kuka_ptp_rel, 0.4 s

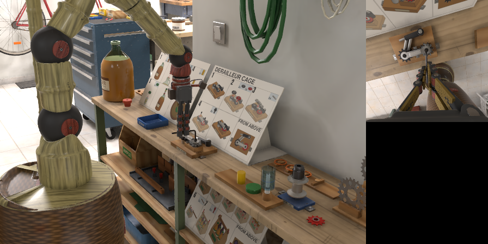R joints -30 0 30 105 -1 44 -157, 440 231 100, 1 -1 -100, 14 -99 2, 3. Torso joints 67. Base. Camera 155 -1301 708, 17 92 -35, 98 -19 -1

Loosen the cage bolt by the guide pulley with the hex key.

PTP_REL {A1 -1.24, A2 0.25, A3 -0.49, A4 -0.81, A5 0.13, A6 1.06, A7 12.70}
GRIP(0.0)
